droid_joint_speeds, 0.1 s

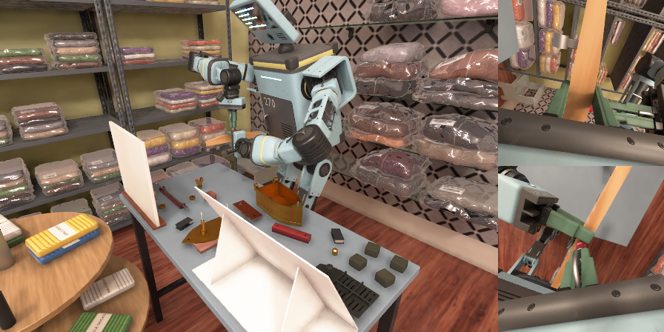R joints 118 22 -97 126 -80 80 61, 299 -42 261, 1 1 -100, 67 -74 0, 4. L joints 76 42 -102 118 -148 -17 -67, 323 -37 203, 1 -100 -1, -1 -1 100, 35. Torso joints 493. Base. Camera 816 1106 609, -42 -81 -40, -88 47 -3

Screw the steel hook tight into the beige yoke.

[0.02, 0.00, -0.02, 0.00, 0.01, -0.02, 0.46, 1.00, 0.00, 0.00, 0.00, 0.00, 0.00, 0.00, 0.00, 1.00, 0.000, 0.000, 0.000, 0.00]
